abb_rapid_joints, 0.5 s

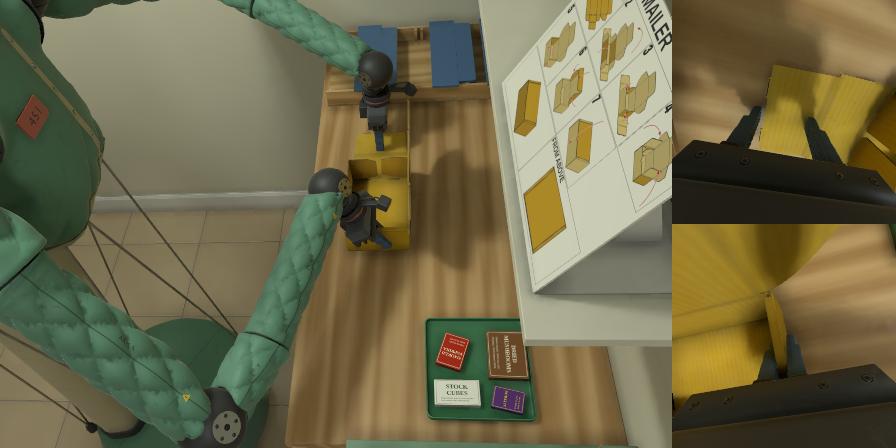R joints 32 24 -64 105 11 -88 71, 696 -7 34, 49 -7 -87, -14 -99 0, 9. L joints 46 51 -71 95 65 -74 33, 727 335 14, 0 -6 -100, -15 -99 6, 61. Torso joints 858. Base. Camera 649 -812 1161, -4 61 -79, 99 -9 -12
T_ROB_R: MoveAbsJ [31.7,24.2,-63.5,105.0,10.7,-87.6,71.4], vmax, fine, tool0;
T_ROB_R: g_MoveTo 9.0;
T_ROB_L: MoveAbsJ [46.4,51.4,-71.1,94.6,64.7,-73.8,33.1], vmax, fine, tool0;
T_ROB_L: g_MoveTo 61.4;
Set_torso [858.2];
Set_base [0.0,0.0,0.0];

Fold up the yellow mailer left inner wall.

T_ROB_R: MoveAbsJ [31.7,24.3,-63.6,105.2,10.4,-87.7,71.5], vmax, fine, tool0;
T_ROB_R: g_MoveTo 0.0;
T_ROB_L: MoveAbsJ [46.3,51.8,-70.4,95.3,66.2,-73.7,32.6], vmax, fine, tool0;
T_ROB_L: g_MoveTo 60.2;
Set_base [0.0,-0.1,0.0];
